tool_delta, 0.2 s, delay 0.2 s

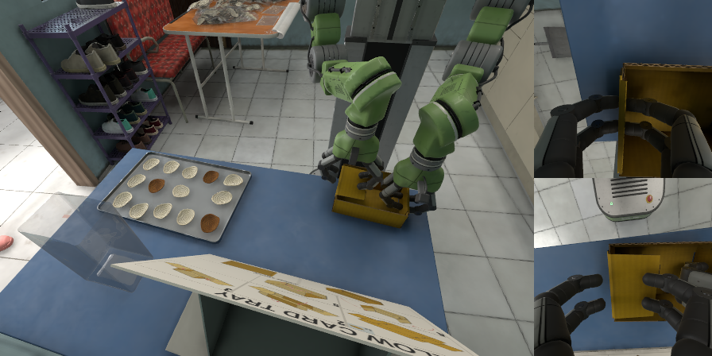R 174 491 441, -1 100 0, 94 1 -34, 49, tips 18 -32 130, 18 32 130, -18 33 131, -18 -32 130. L 305 537 394, 0 100 0, -94 0 33, 2, tips 18 8 125, 18 -10 130, -18 -11 130, -18 7 127. Base. Camera 555, -4 73 68, 100 5 0

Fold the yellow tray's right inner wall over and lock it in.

R500500500500500500501t500500500i500500500m500499499r500500500 L500500505500500500498t501493495i500514492m500515490r500487492 B500500500
